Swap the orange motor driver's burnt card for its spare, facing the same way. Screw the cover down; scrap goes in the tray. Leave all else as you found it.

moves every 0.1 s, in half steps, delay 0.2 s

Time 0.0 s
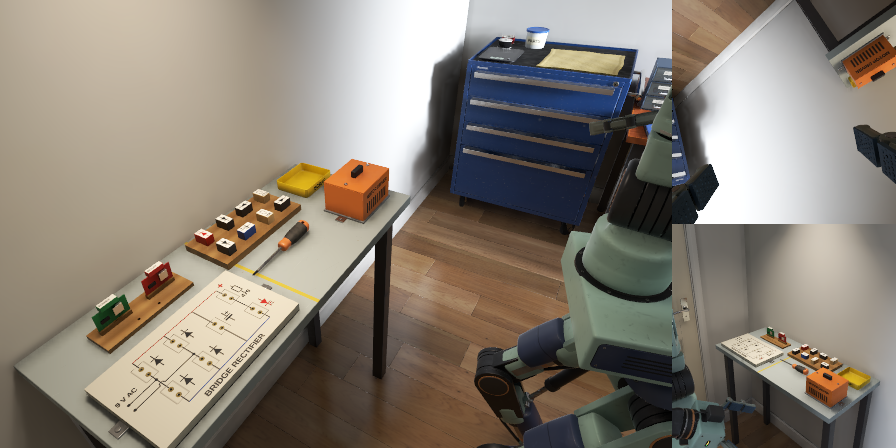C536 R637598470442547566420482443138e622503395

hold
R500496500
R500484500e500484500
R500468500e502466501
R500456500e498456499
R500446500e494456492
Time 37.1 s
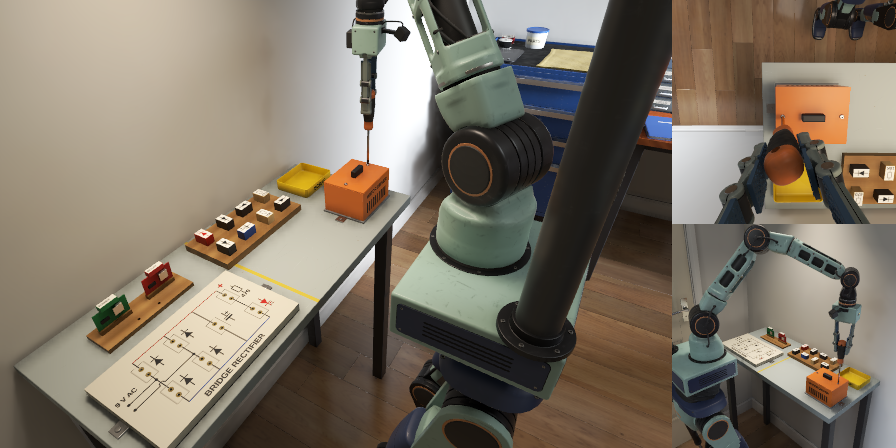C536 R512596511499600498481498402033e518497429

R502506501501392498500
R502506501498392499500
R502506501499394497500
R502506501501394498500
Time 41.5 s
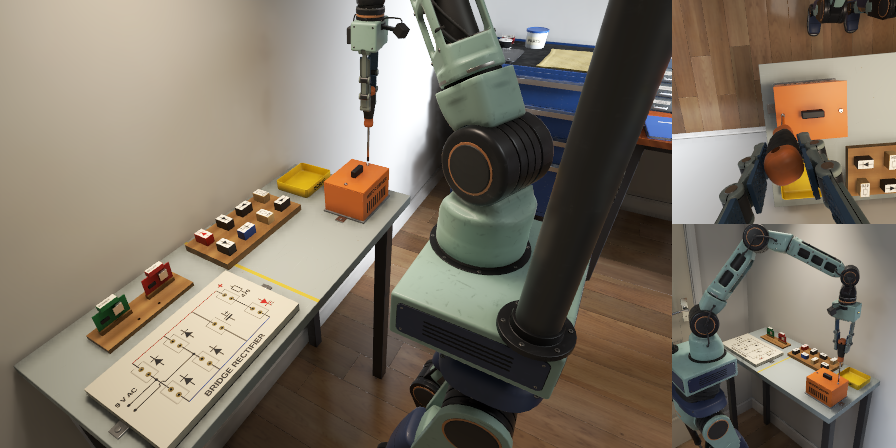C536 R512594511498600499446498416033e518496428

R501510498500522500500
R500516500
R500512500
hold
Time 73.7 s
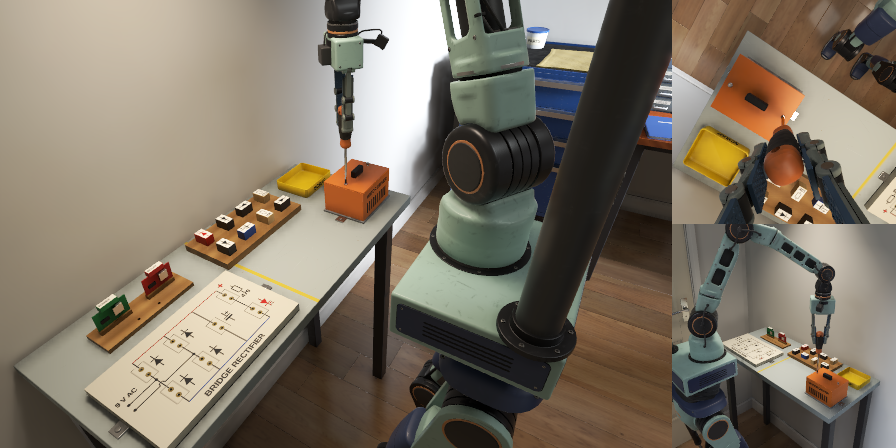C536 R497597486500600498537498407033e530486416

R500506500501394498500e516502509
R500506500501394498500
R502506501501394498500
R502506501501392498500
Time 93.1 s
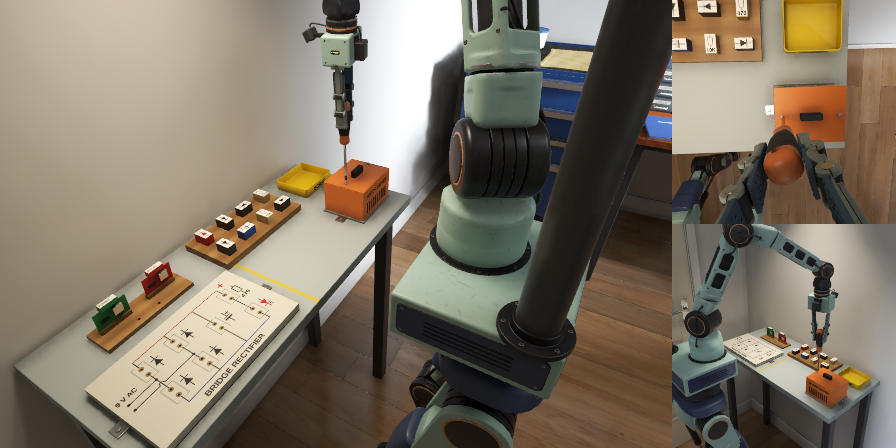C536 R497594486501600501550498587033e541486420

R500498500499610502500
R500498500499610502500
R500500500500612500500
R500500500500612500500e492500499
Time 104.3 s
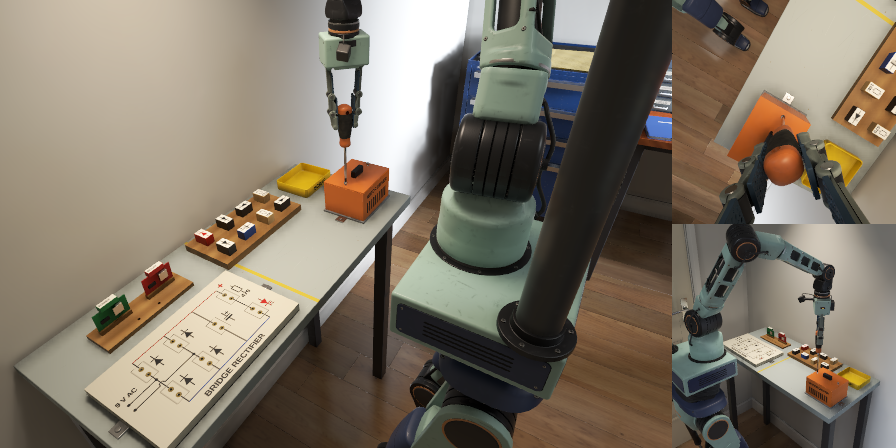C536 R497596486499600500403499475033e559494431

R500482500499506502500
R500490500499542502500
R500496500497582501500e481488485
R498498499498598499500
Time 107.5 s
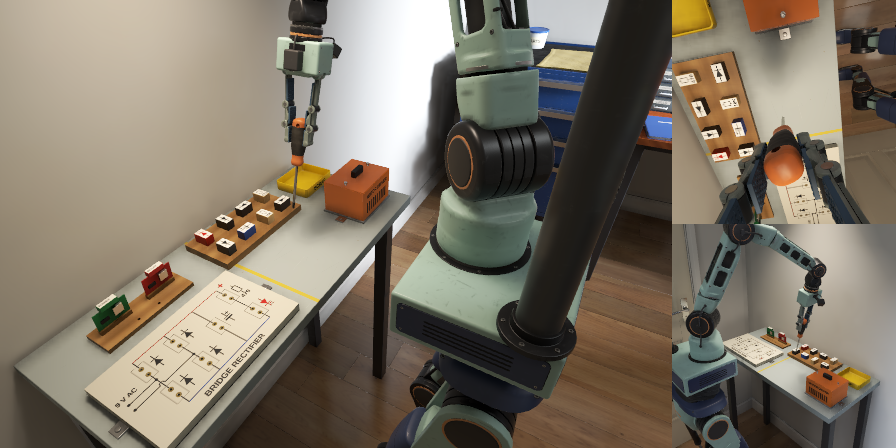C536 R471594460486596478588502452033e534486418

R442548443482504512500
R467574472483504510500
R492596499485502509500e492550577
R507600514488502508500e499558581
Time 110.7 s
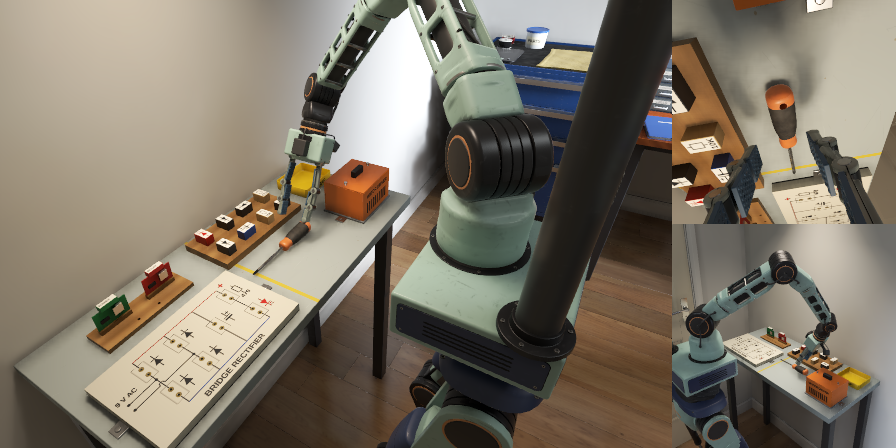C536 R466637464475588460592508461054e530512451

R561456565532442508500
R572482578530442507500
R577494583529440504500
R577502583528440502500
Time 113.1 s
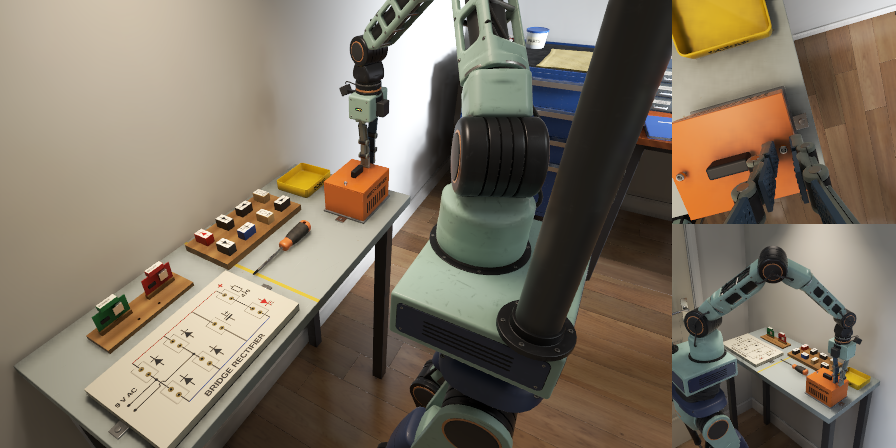C536 R512635510500600500553500585017e549511452

hold
hold
R500500500500500500497
hold
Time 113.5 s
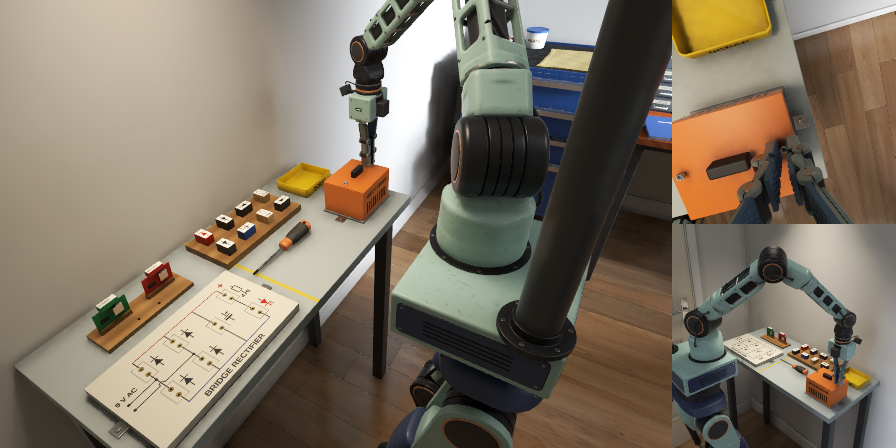C536 R512635510500600500553500585009e549511452

hold
hold
R496482498
R491466491
R469460471
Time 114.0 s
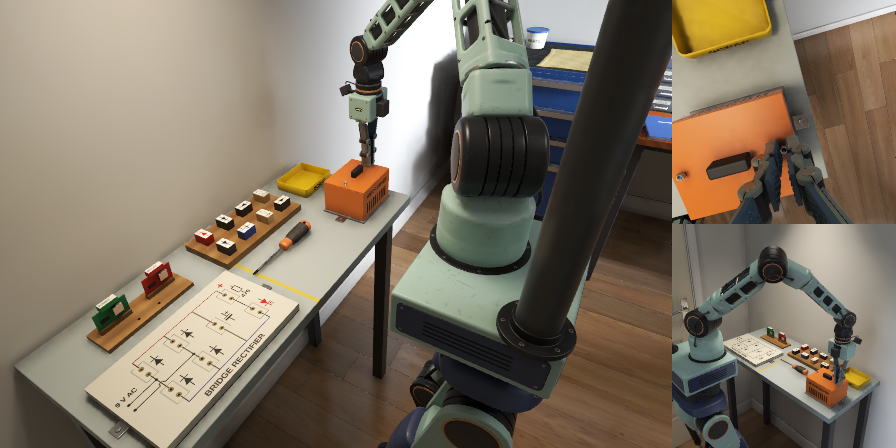C536 R512634510500600500553500585008e549510451

R444466449
R427478434
R420492429e467480476
R419500426499500502500
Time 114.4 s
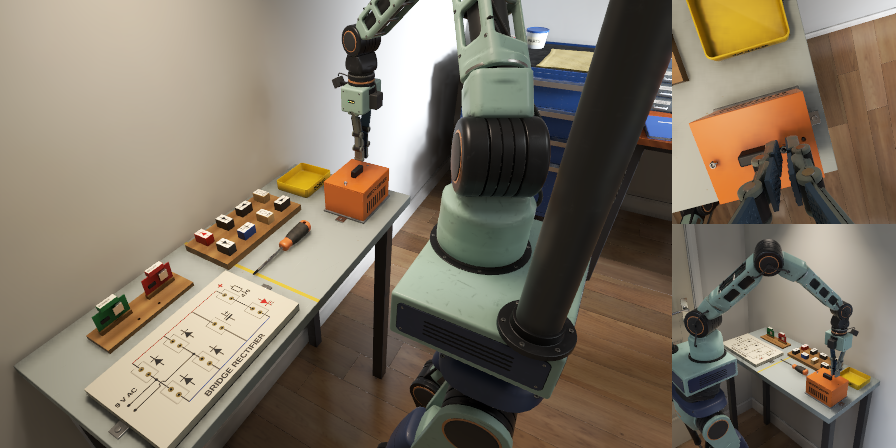C536 R503627503500600500553499585008e544503445

R417500426
R415500425
R415500425
R418500424
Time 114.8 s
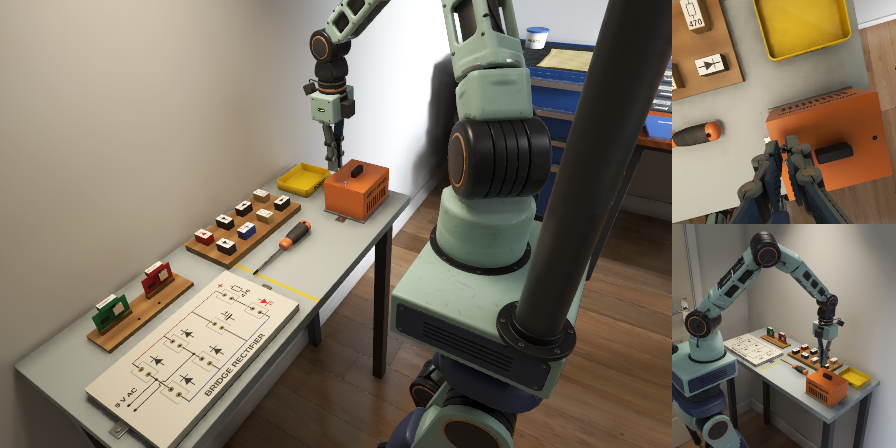C536 R488626489500600501553499585008e538501442

R418500424
R420500425
R419500426e457504489
R417500426e457508489
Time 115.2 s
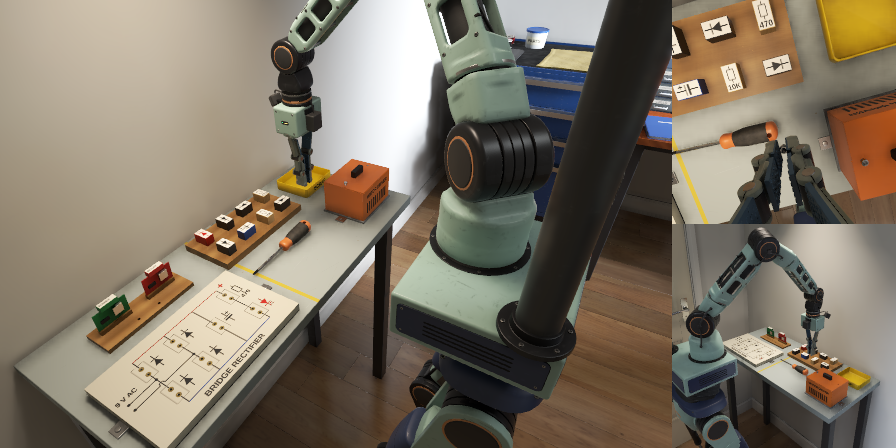C536 R468626470501600501553499585008e524499435

R417500426497500501500e450508484
R418500424e447508481
R417500426e447512481
R420500425e447516481
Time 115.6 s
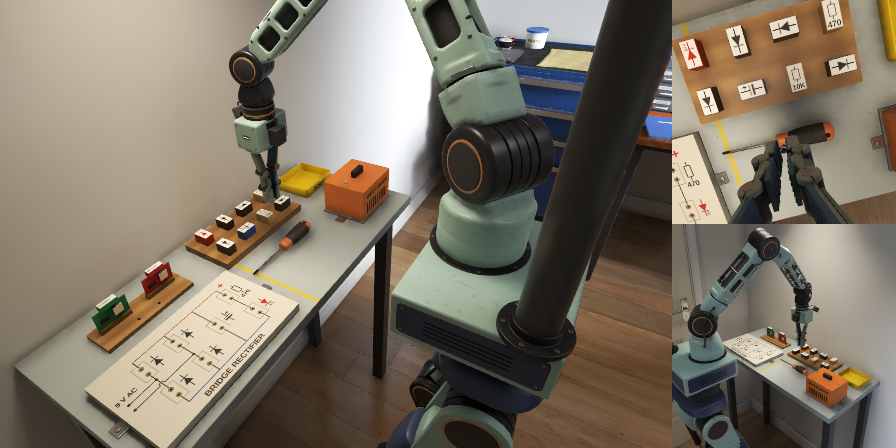C536 R450626454501600500553500585008e513501432

R418500424
R418500424
R419500426499500502500
R419500426
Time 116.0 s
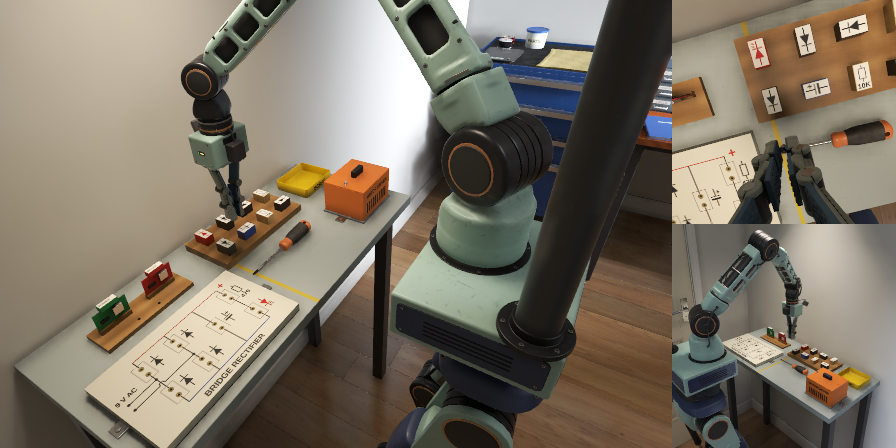C536 R435626440501600500553500585008e504504429

R419500426
R418500424
R418502424e441538469
R420510425e441546469
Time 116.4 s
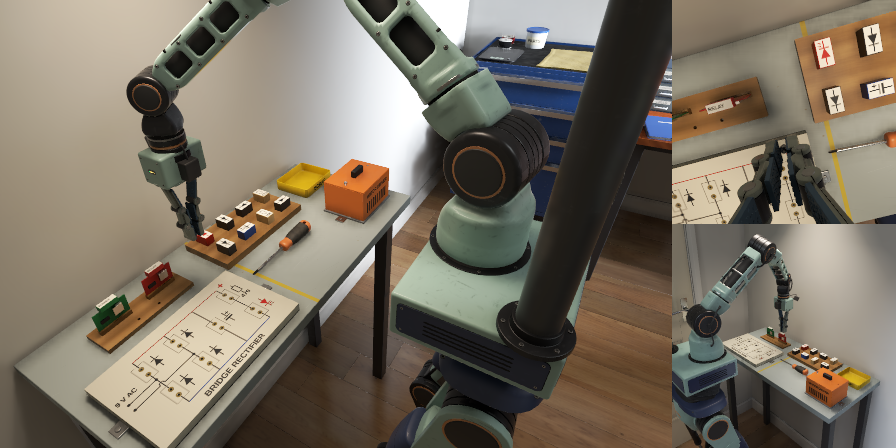C536 R415626421501600500553500585008e488511420

R424520431
R439544444
R456564461
R478560481
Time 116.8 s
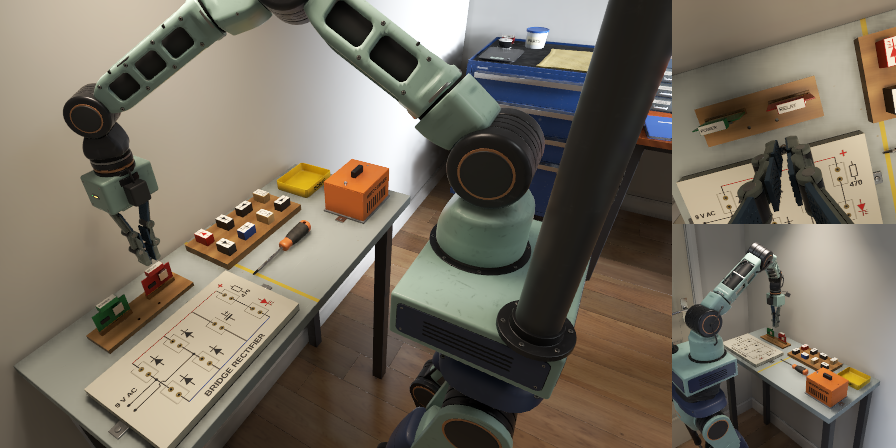C536 R400628407501600500553500585008e478519415

R494544495
R500522500
hold
hold
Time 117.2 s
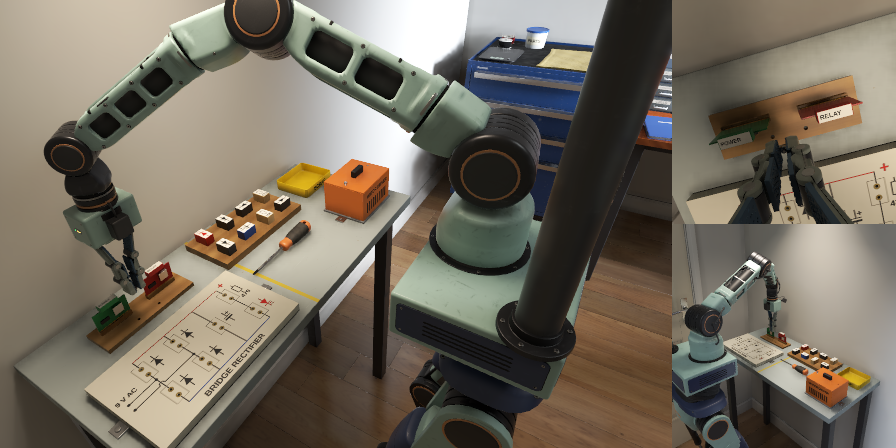C536 R394640402501600500553500585008e470529411

hold
hold
hold
R498512495
R496526489
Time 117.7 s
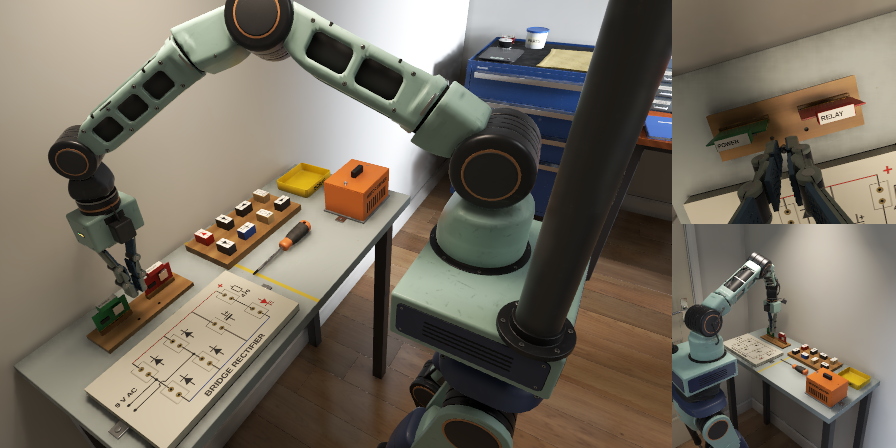C536 R394641402500600500553500585008e470529411

R495542482
R494550480
R496544485
R497532492
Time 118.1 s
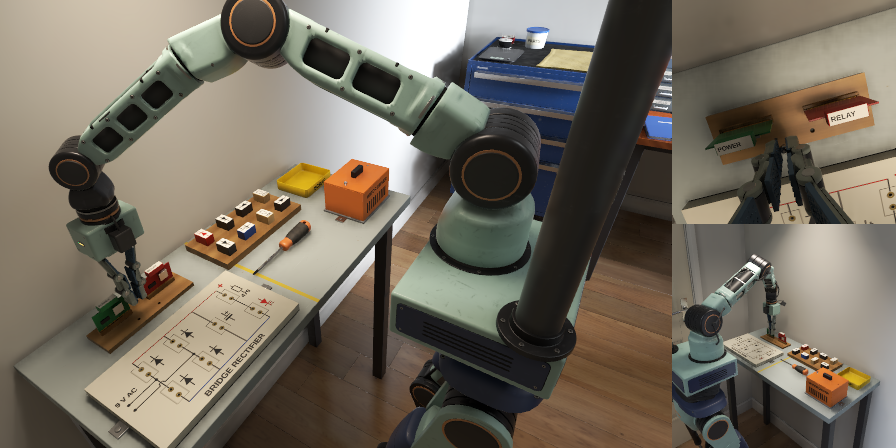C536 R393646400500600500553500585008e468532410

R499522497
R500518500
hold
R500502500
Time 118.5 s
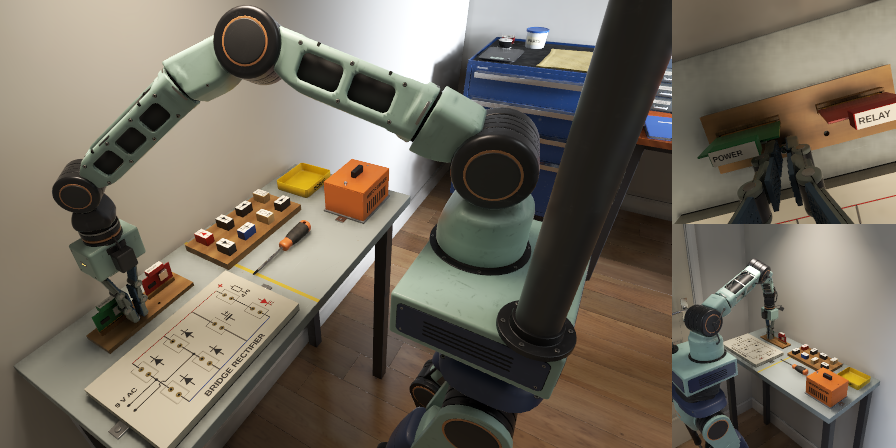C536 R392654397500600500553500585008e466537408

hold
hold
R500502500
R500504500500500500509
hold
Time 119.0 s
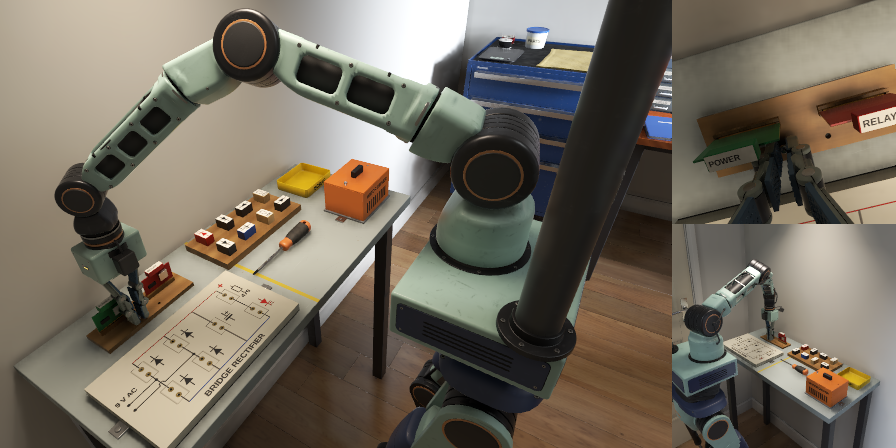C536 R392655398500600500553500585008e466537408

hold
hold
R502500501
R502486501
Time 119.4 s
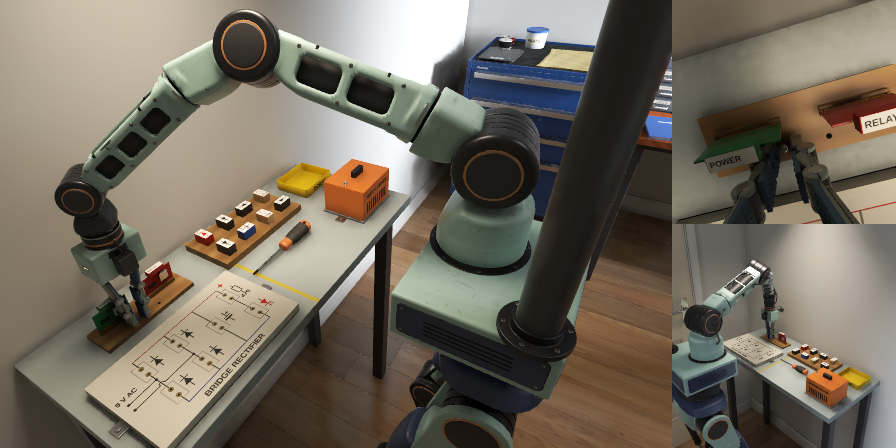C536 R392655397500600500553500585017e465538408

R500464500
R498434499e516466507
R501412503
R512404512
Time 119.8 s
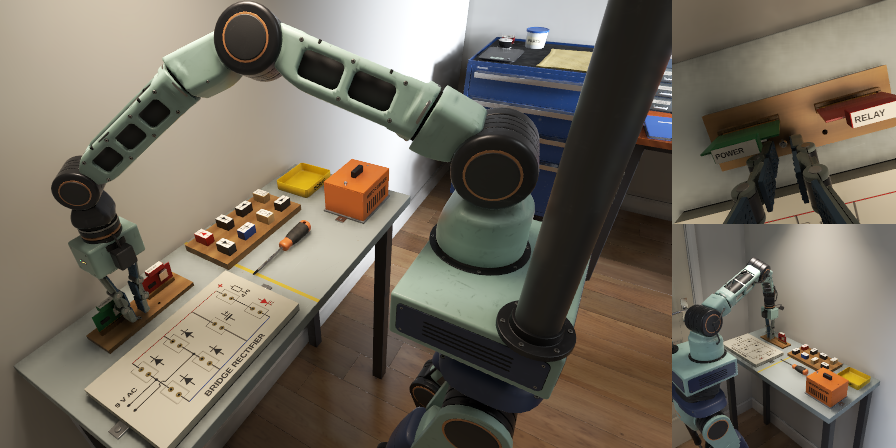C536 R392648397500600500553500585017e467533409

R530410522
R550438544
R569468562
R578490570
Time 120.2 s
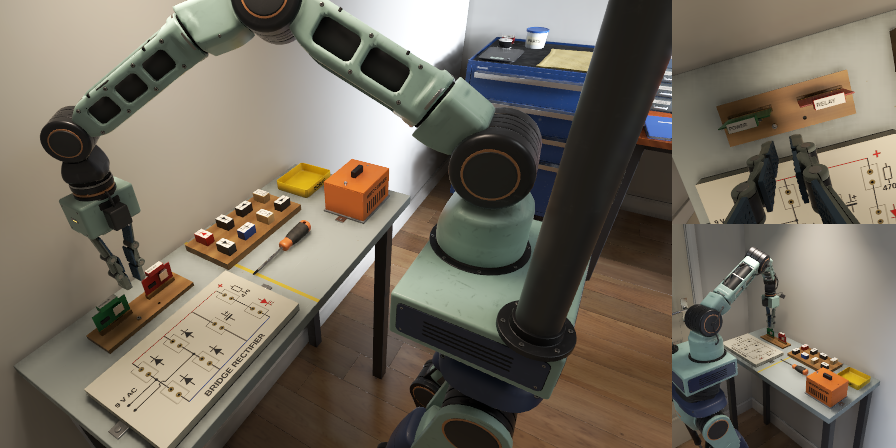C536 R398630403499600500553500585017e476519412

R581496569
R582500572e559466540
R580500571e557472539
R582500572
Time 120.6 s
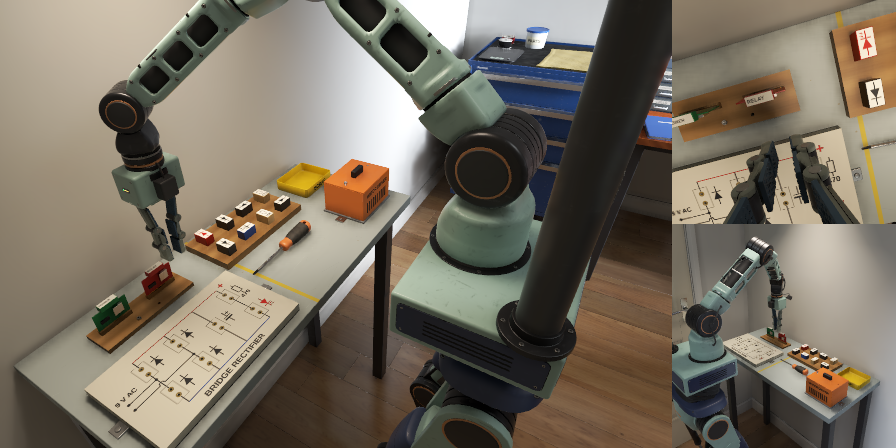C536 R414628416499600500553500585017e486511418

R580500571
R580500571
R580500571
R580500571
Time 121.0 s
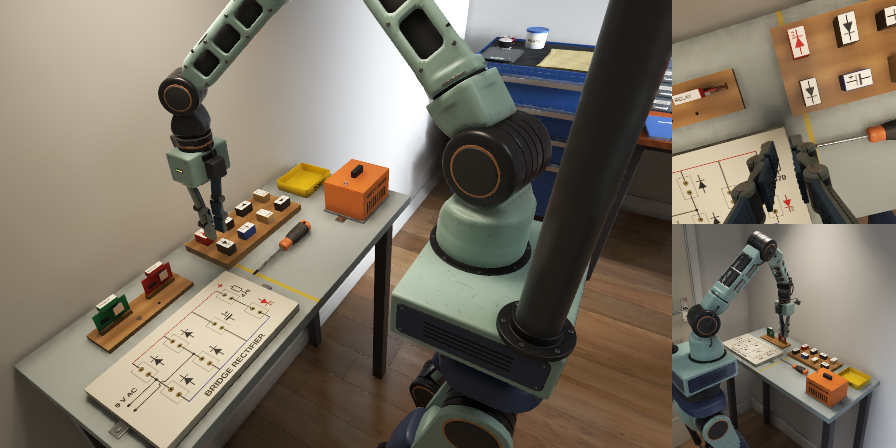C536 R434628434499600500553501585017e502503427

R582500572501498498500
R582500572e554488522
R583502570501500498500e554490522
R580500571e551492518
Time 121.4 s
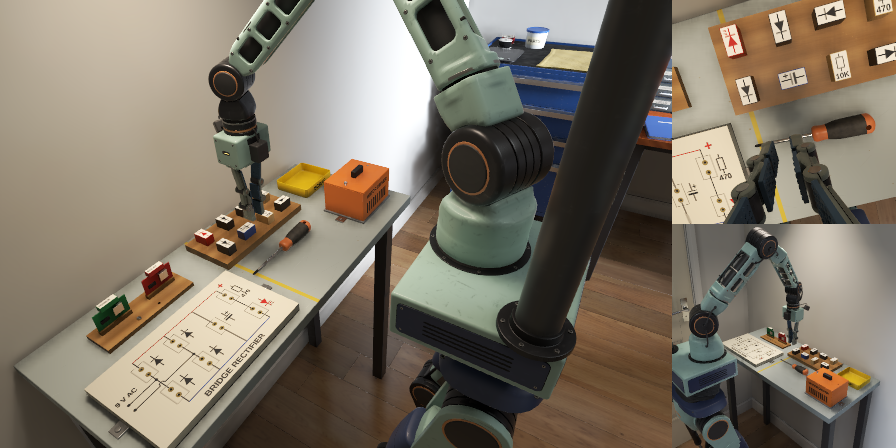C536 R449628447499600500552501585017e511500430

R582500572e551494518
R580500571e549496518
R582500572e550498516
R582500572e548502515
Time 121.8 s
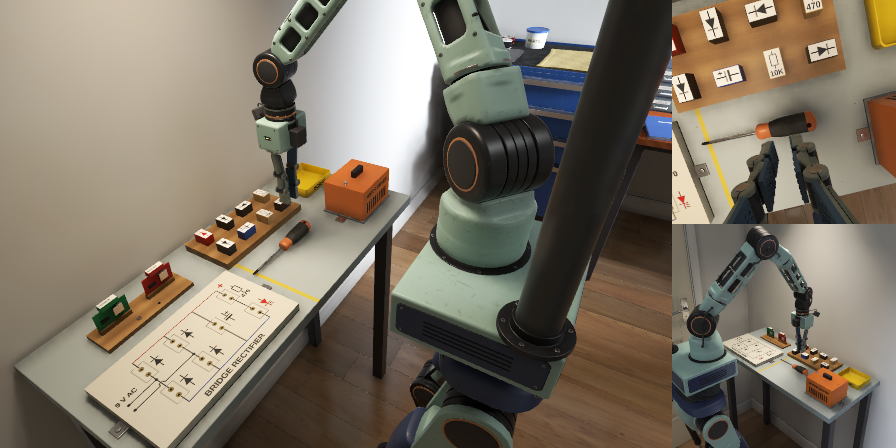C536 R467628462500600500552501585017e523498434

R583500570e547504517
R577500567e544504515
R569500562e537506515
R552500545501500498500e528506510
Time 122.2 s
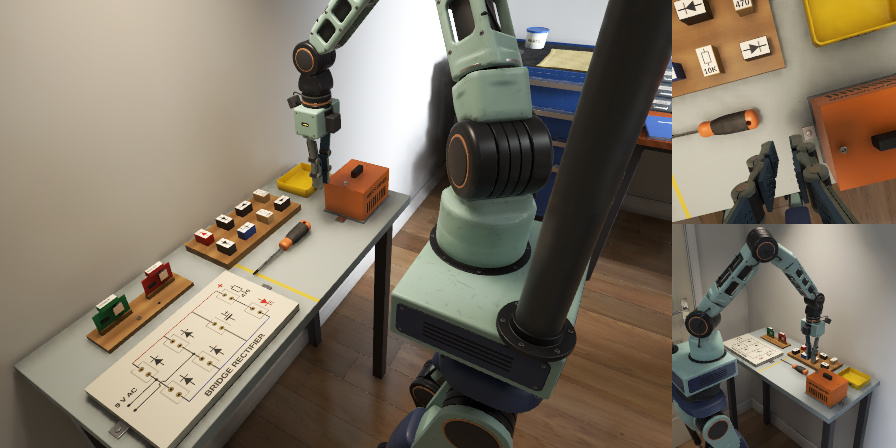C536 R486628479499600499552501585017e537499439

R535500529e517504506
R516500514e507502503
hold
hold
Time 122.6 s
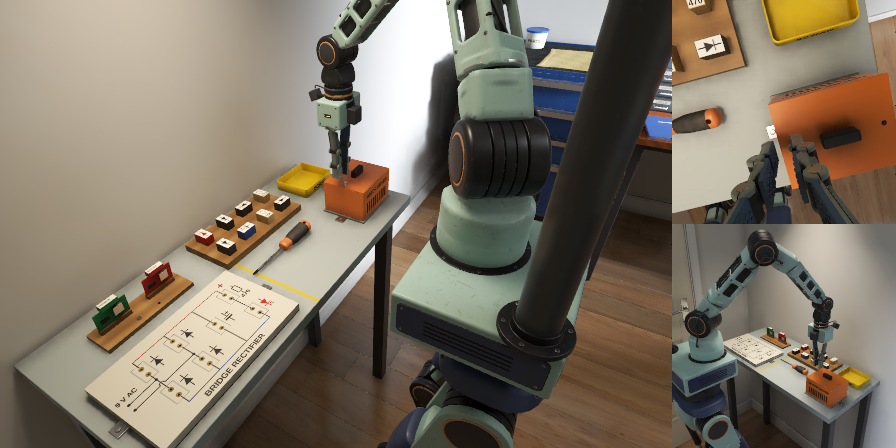C536 R494628486500600499552501585017e541500441

hold
R507514499
R514526498
R512530497
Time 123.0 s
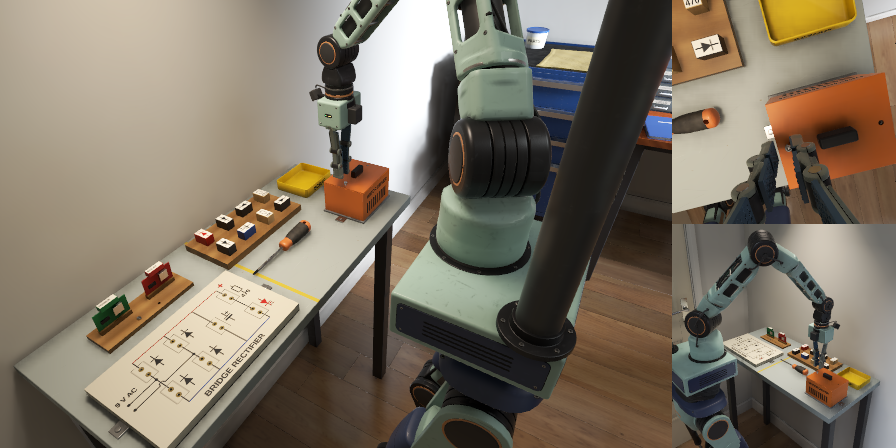C536 R495629486500600500552500585017e541500441

R505526498
R501516498
hold
hold
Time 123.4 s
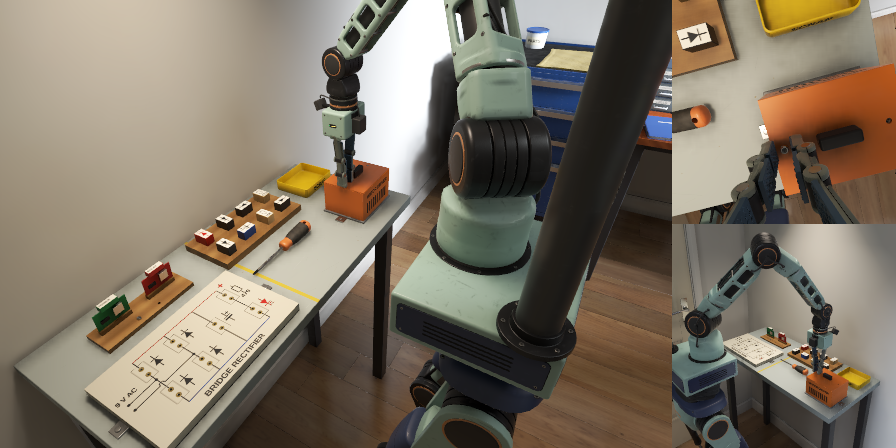C536 R496635486500600500552500585017e541502443

R502500501500500500490
hold
R500500500
hold
hold
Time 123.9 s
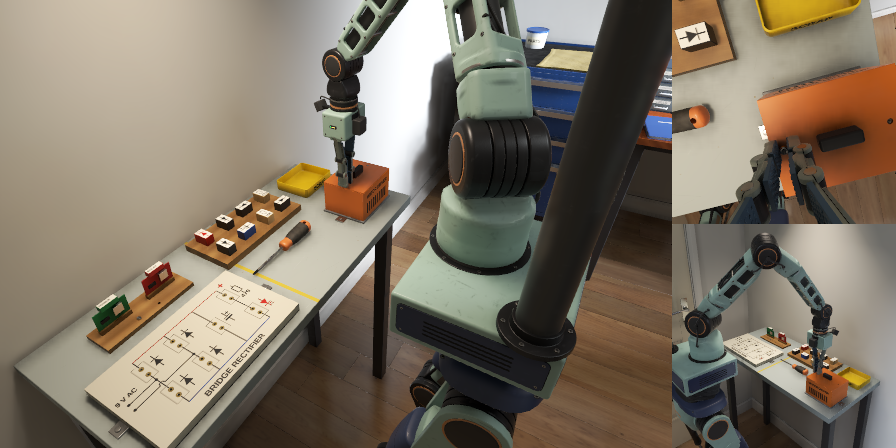C536 R497635486500600500552500585009e541502443

R500500500500500500497
hold
hold
R495486496
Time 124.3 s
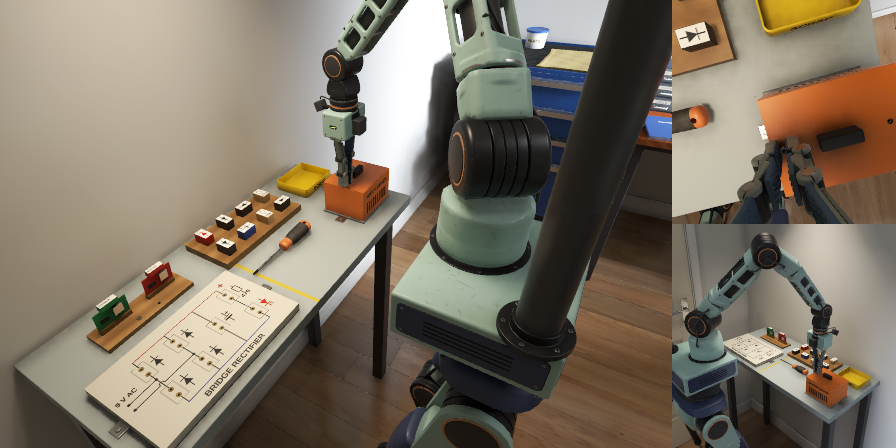C536 R497635486500600500553500585008e541502443

R485474489
R457480468
R432494447
R418500435
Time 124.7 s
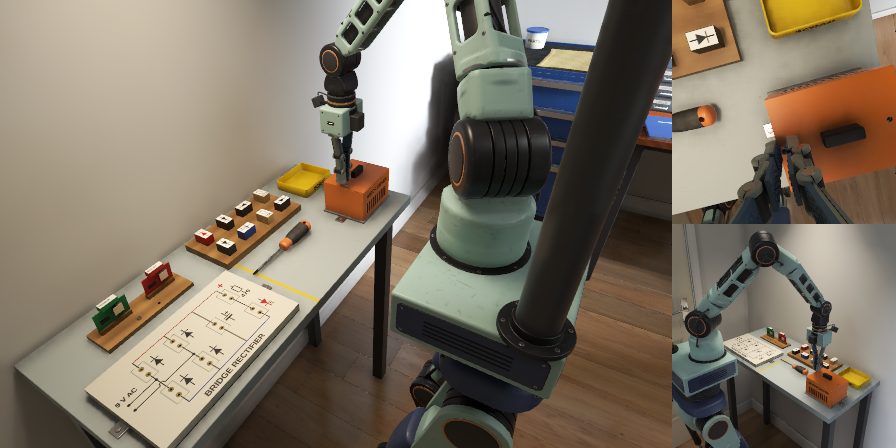C536 R493631483500600500553500585008e539500441

R416500434
R415500431e451500487
R414500433e453504488
R414500433e449506486
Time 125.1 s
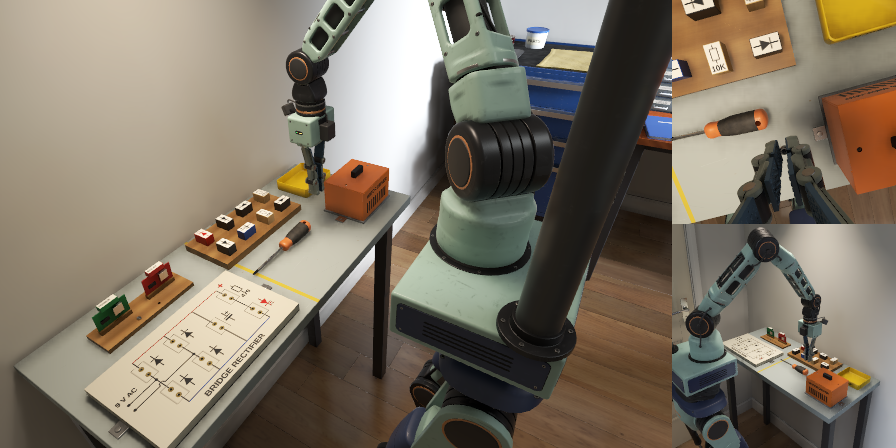C536 R475631469501600500552500585008e528499437

R415500431e447506485
R413500430
R412500432
R414500433
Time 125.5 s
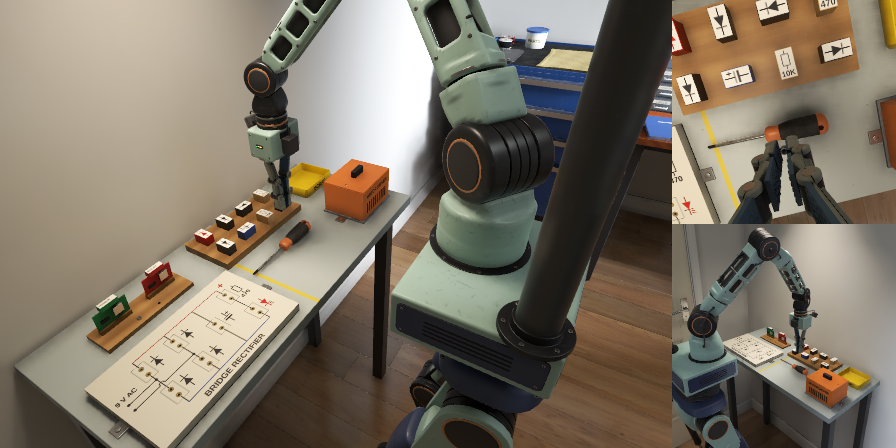C536 R458631456501600500553499585008e519500435

R415500431
R417500432499498502500
R414500433
R414500433499500502500e446528483
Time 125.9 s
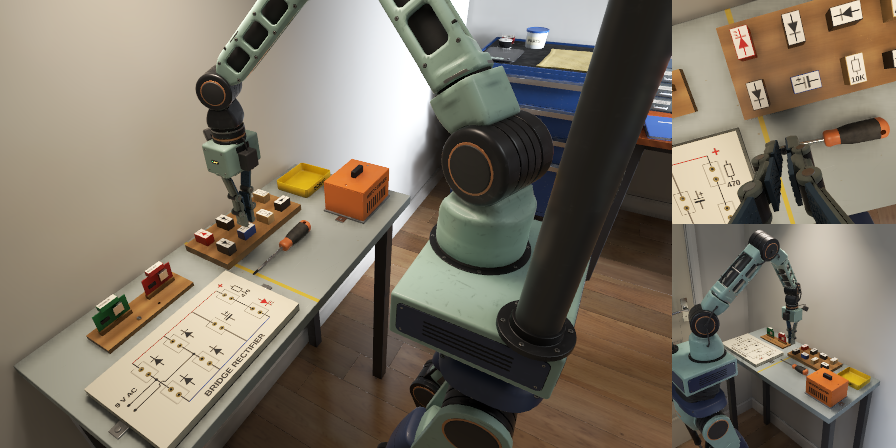C536 R438631439501600500552499585008e503504429

R414500433
R415500431
R417502432
R416506434
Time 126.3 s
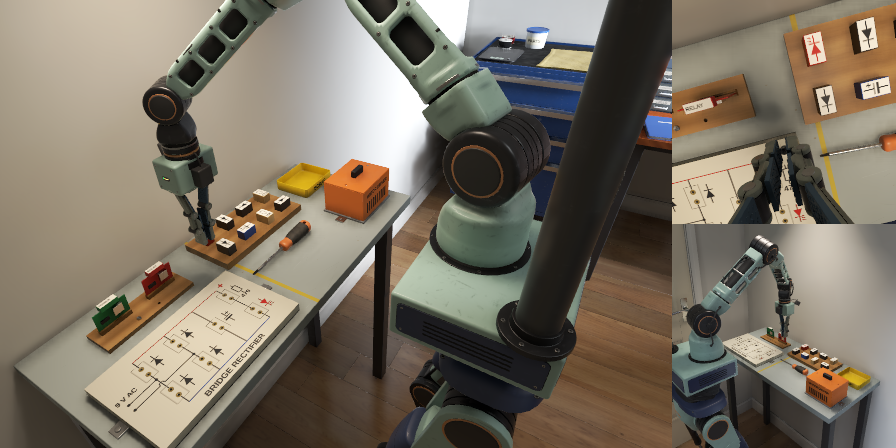C536 R419631424501600500552500585008e490511423

R419514437
R432536446
R448554459
R472554479
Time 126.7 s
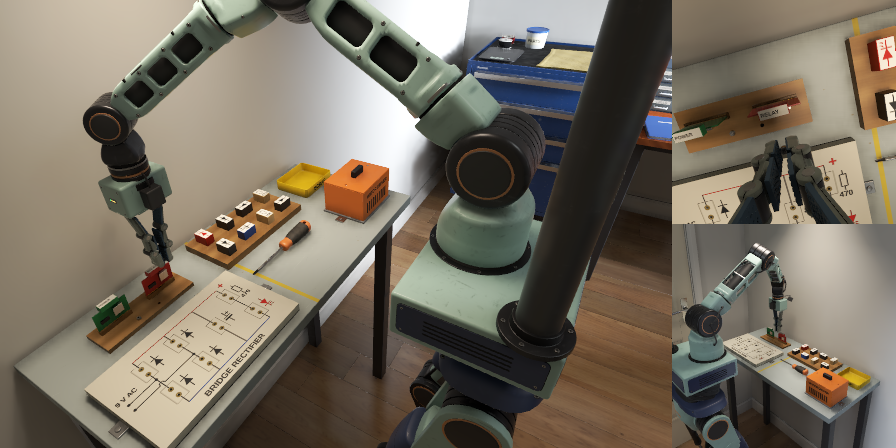C536 R403634412501600500552500585008e480518418

R492540494
R499520502
R499508502
hold
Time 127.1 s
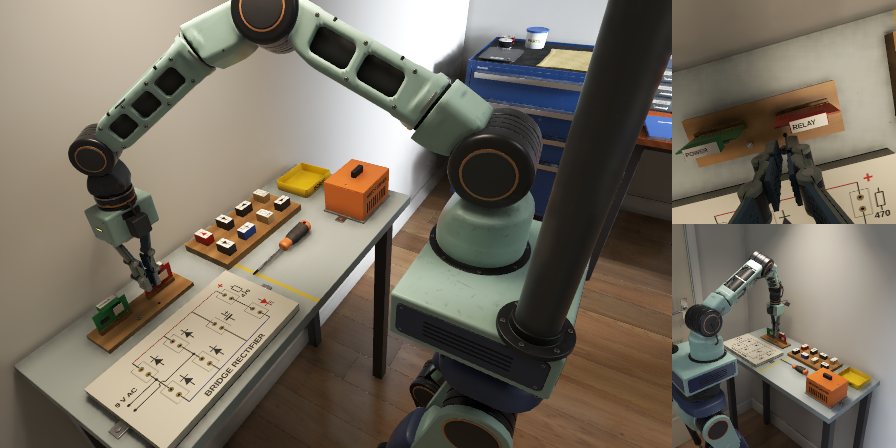C536 R398644408501600500552499585008e472527414

hold
R502516501e499510508
R504534500
R504542500
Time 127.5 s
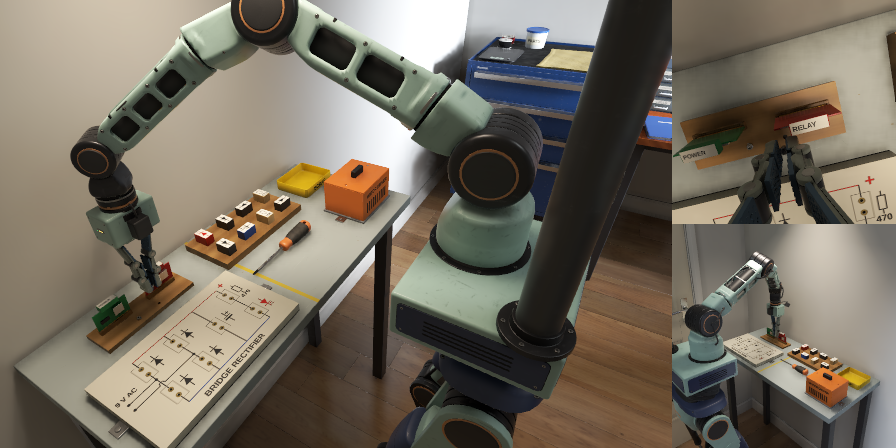C536 R398644408500600500552500585008e472528414

R503538499
R501532498
R500522500
R500512500
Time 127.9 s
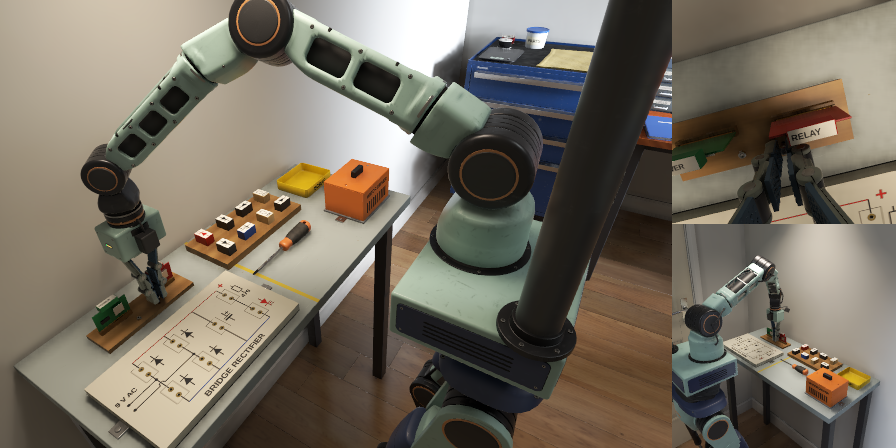C536 R399653408500600500552500585008e471532415

hold
hold
R500500500
R500502500500500500509
hold
